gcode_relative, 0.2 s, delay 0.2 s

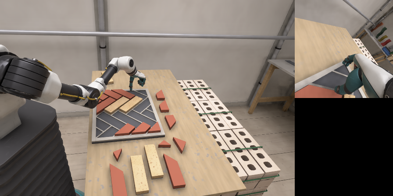R 658 -279 965, 0 0 -100, 90 -44 0, 75, tips 14 2 124, 23 91 126, 6 91 125, -10 40 66, -21 39 60. Base. Camera -351 -642 1616, 79 22 -57, 32 -94 8

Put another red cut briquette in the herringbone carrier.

G91 G1 X2.7 Y-0.1 Z-2.8 A0.0 B0.0 C0.0 S75.3
M100 (base) 24.1 24.4 -4.6
